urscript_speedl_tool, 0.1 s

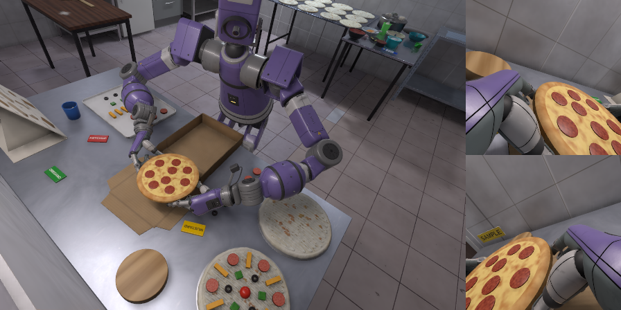R -193 672 544, 67 47 -57, -65 0 -76, 72, tips 14 -13 122, 15 104 124, 6 44 74, -9 33 67. L -76 672 447, -69 47 55, 63 0 78, 72, tips 14 12 123, 15 -106 124, 6 -44 74, -9 -33 67. Base. Camera 759, 9 72 68, 99 -12 0

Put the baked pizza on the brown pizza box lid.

speedl(in_tool([0.000, 0.000, 0.000, 0.00, 0.00, 0.00]), a=5) # right
rq_move(65) # right
set_thumb([0.000, 0.000, 0.000]) # right
set_index([0.000, 0.000, 0.000]) # right
set_middle([0.000, 0.000, 0.000]) # right
set_ring([0.000, 0.000, 0.000]) # right
speedl(in_tool([0.000, 0.000, 0.000, 0.00, 0.00, 0.00]), a=5) # left
rq_move(66) # left
set_thumb([0.000, 0.000, 0.000]) # left
set_index([0.000, 0.000, 0.000]) # left
set_middle([0.000, 0.000, 0.000]) # left
set_ring([0.000, 0.000, 0.000]) # left
set_base([-0.033, -0.149, 0.12])
